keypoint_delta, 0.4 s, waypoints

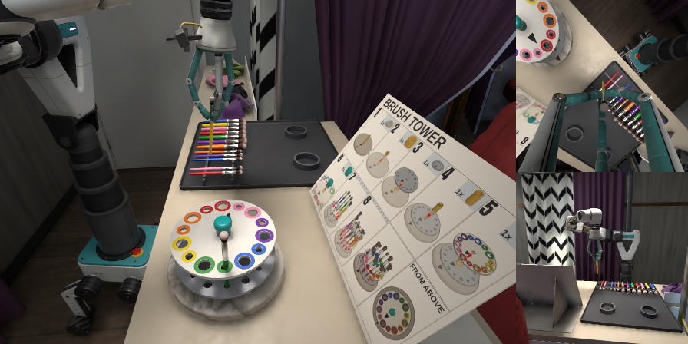R -105 254 616, -12 99 2, -31 -5 95, 5, tips 0 -7 199, 11 6 199, -6 4 199. Base. Camera 466, 0 56 83, 100 0 0

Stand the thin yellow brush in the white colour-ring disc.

R489413332510501508522502501t500502499i493496498m503500499 B500500500
